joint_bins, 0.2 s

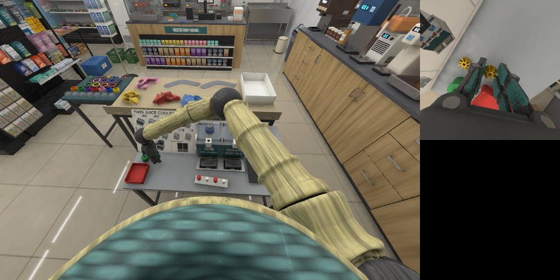R joints 90 -16 58 76 -81 -59 158, 607 366 58, 0 0 -100, -93 -36 0, 26. Torso joints 720. Base. Head 1 50. Camera 127 3 844, 64 2 -77, 3 -100 0

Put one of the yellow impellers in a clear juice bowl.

142 140 132 144 134 126 127 37 127 128 128 128 128 128
